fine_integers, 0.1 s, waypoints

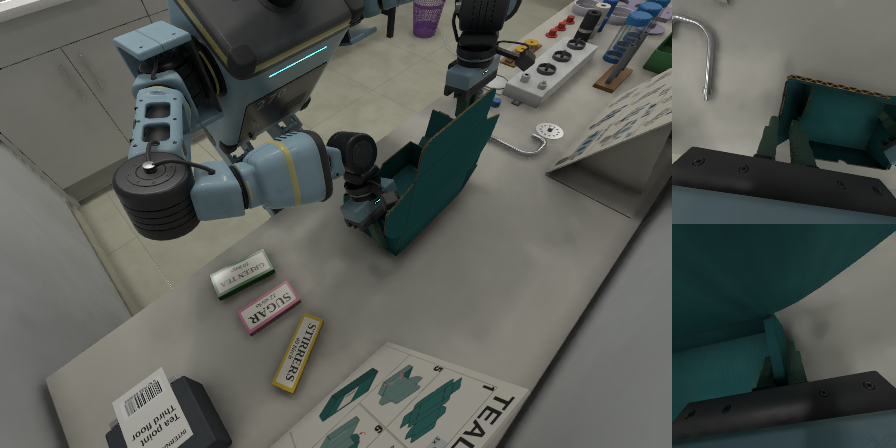R 562 -124 19, 46 0 -89, 0 -100 1, 9. L 533 152 152, 13 -2 -99, 0 -100 2, 16. Base. Camera 773 -435 595, -45 38 -81, 70 71 -5
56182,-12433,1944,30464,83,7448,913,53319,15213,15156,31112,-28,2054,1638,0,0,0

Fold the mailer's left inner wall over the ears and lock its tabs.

56473,-12479,409,30296,76,7952,0,54011,21329,15244,29881,-101,1950,2238,-3,-4,-6
